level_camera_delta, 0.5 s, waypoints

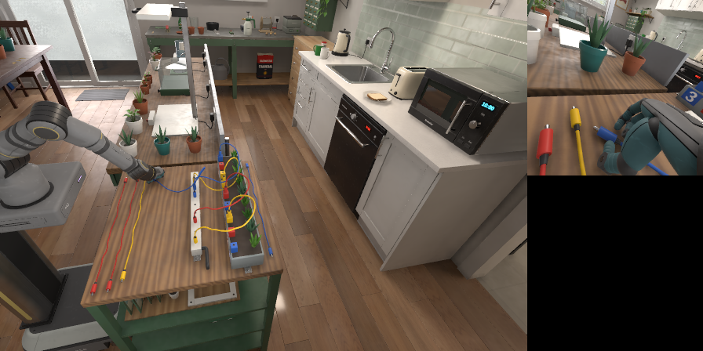R -452 790 910, -33 91 24, 58 0 82, 12, tips 14 22 90, 14 57 91, 5 37 63. Base. Camera 1595, 4 63 78, 100 -6 0

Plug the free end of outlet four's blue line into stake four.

R500506500500500500496t500504500i500496500m500500501 B500500500
